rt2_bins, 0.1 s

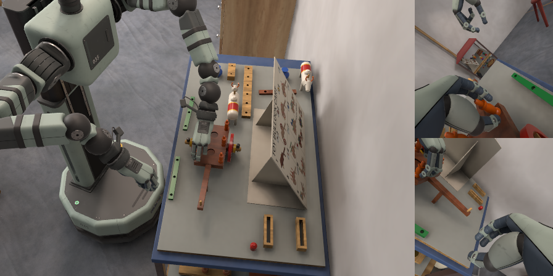R 469 -334 184, 8 0 -100, 99 8 8, 18, tips 13 24 105, 19 55 106, 5 54 106, -9 33 55. L 534 -128 114, 2 -20 -98, -26 95 -20, 22, tips 12 -22 104, 20 -57 106, 5 -57 105, -8 -34 56. Base. Camera 859 -834 1171, -24 58 -78, 92 40 2

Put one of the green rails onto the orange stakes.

0 128 136 122 127 130 130 198 128 127 128 128 128 128 129 129 128 128 128 128 128 130 136 128 128 128 184 128 128 128 128 128 128 128 128 128 128 128 128 128 128 128
